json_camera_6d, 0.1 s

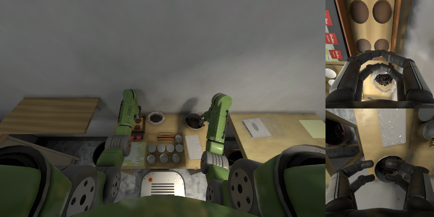R 305 109 771, 0 58 82, -100 -7 4, 22, tips 18 -19 131, 18 19 131, -18 19 131, -18 -19 131. L -206 67 879, -1 59 81, -1 -81 59, 0, tips 19 7 142, 18 -3 140, -18 -3 141, -18 6 142. Base. Head 0 55. Camera 854, 0 -57 -82
{"right": {"position": [0.305, 0.109, 0.771], "rotation": [-0.081, 0.814, -0.575, -0.997, -0.068, 0.044], "gripper": 0.022, "thumb": [0.018, -0.019, 0.131], "index": [0.018, 0.019, 0.131], "middle": [-0.018, 0.019, 0.131], "ring": [-0.018, -0.019, 0.131]}, "left": {"position": [-0.206, 0.067, 0.879], "rotation": [-1.000, 0.002, -0.014, -0.010, -0.809, 0.588], "gripper": 0.000, "thumb": [0.019, 0.007, 0.142], "index": [0.018, -0.003, 0.140], "middle": [-0.018, -0.003, 0.141], "ring": [-0.018, 0.006, 0.142]}, "base": [0.000, 0.000, 0.000], "head": [-0.002, 0.959]}

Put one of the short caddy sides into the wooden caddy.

{"right": {"position": [0.305, 0.109, 0.771], "rotation": [-0.081, 0.814, -0.575, -0.997, -0.068, 0.044], "gripper": 0.023, "thumb": [0.018, -0.019, 0.131], "index": [0.018, 0.020, 0.131], "middle": [-0.018, 0.020, 0.131], "ring": [-0.018, -0.020, 0.131]}, "left": {"position": [-0.156, 0.093, 0.859], "rotation": [-1.000, 0.002, -0.009, -0.007, -0.779, 0.627], "gripper": 0.008, "thumb": [0.019, 0.015, 0.146], "index": [0.018, -0.014, 0.146], "middle": [-0.018, -0.014, 0.147], "ring": [-0.018, 0.014, 0.147]}, "base": [0.000, 0.000, 0.000], "head": [-0.003, 0.959]}
